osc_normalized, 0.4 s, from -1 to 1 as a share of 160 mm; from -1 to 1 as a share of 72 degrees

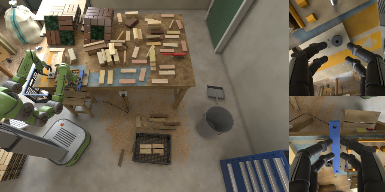R 515 -67 842, 12 6 -99, -49 87 -1, 14, tips 18 -16 145, 18 15 145, -18 15 145, -18 -14 145. L 478 284 814, 0 0 -100, -100 -7 0, 42, tips 19 29 147, 18 -29 147, -18 -29 147, -18 29 146. Base. Camera 127 -971 2091, 40 20 -89, 47 -88 2

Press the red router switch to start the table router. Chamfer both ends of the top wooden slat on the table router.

[-0.415, 0.322, -0.139, 0.032, -0.052, -0.003, 0.63, 0.000, 0.000, 0.000, 0.000, 0.000, 0.000, 0.000, 0.000, 0.000, 0.000, 0.000, 0.000, 0.130, -0.025, 0.301, -0.002, 0.004, -0.105, 0.14, 0.000, 0.045, -0.001, 0.000, -0.052, -0.001, 0.000, -0.057, 0.001, 0.000, 0.046, 0.001, 0.000, 0.000, 0.000]
